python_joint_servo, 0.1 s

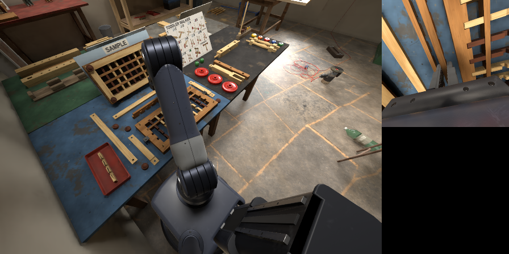R joints 25 50 64 0 66 -116, 564 -231 72, 0 0 -100, -100 -2 0, 11. Torso joints 410. Base. Head -46 56. Camera -9 101 664, 39 -41 -83, -72 -69 0
arm.servo_j([0.432, 0.874, 1.119, 0.004, 1.150, -2.027])
arm.gripper.move(0.011)
torso.move(0.410)
base.move(0.000, 0.000, 0.000)
head.move(-0.809, 0.971)

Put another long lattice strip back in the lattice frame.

arm.servo_j([0.460, 0.779, 1.230, 0.004, 1.137, -2.055])
arm.gripper.move(0.000)
